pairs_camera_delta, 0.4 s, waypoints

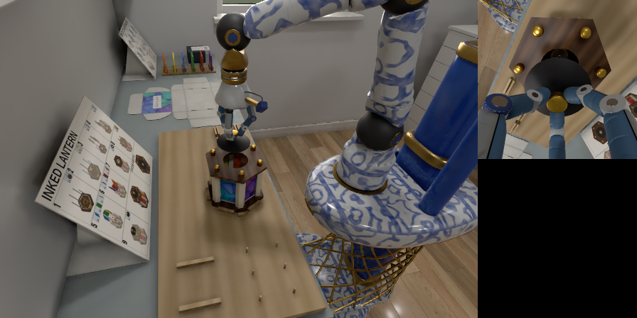R -14 -71 716, -2 76 65, -97 16 -21, 18, tips 0 -17 146, 15 8 145, -14 8 146. Base. Camera 639, 3 -77 -64

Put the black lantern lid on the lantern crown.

position x=+5 y=+35 z=+15 rotation rx=-0.2 ry=+0.2 rz=-0.3 grip=-15 thumb thumb_x=+0 thumb_y=+13 thumb_z=-7 index index_x=-17 index_y=-9 index_z=-10 middle middle_x=+17 middle_y=-11 middle_z=-10 | base forward=+0 left=+0 turn_left=+0.0
